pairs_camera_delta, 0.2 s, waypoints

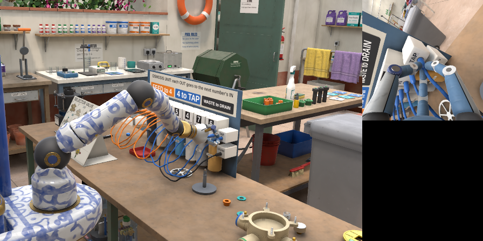R 156 80 1758, 73 21 65, -31 95 4, 6, tips 0 -10 145, 9 8 146, -8 7 145. Base. Camera 741, 4 -96 -26

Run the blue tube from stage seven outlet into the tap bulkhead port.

position x=-4 y=+0 z=-2 rotation rx=+0.3 ry=+0.1 rz=-0.3 grip=-6 thumb thumb_x=+0 thumb_y=+1 thumb_z=-1 index index_x=-5 index_y=-6 index_z=-4 middle middle_x=+4 middle_y=-5 middle_z=-3 | base forward=+0 left=+0 turn_left=+0.0
